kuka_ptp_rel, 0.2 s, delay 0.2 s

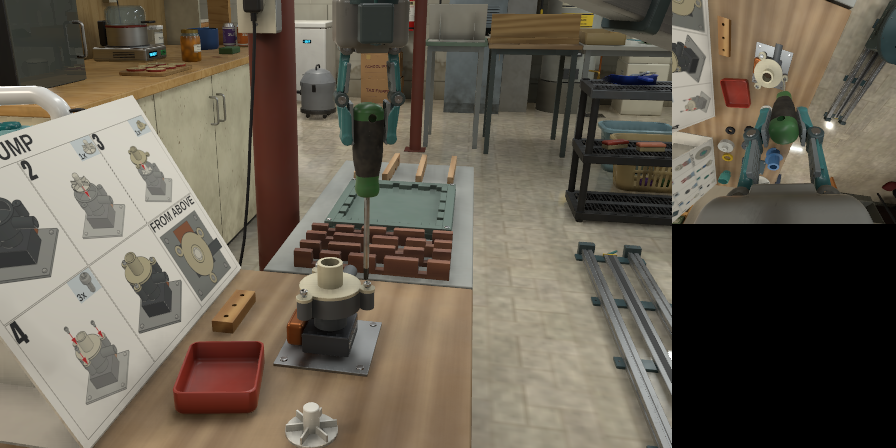R joints -27 107 202 202 0 -107 -81, 785 382 268, 0 0 -100, -95 -31 0, 32. Torso joints 514. Base. Camera 678 1035 407, 20 -92 -35, -98 -21 0

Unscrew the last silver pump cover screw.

PTP_REL {A1 -0.01, A2 -0.02, A3 -0.7, A4 -0.7, A5 -0.10, A6 -0.01, A7 25.62}
GRIP(0.1)
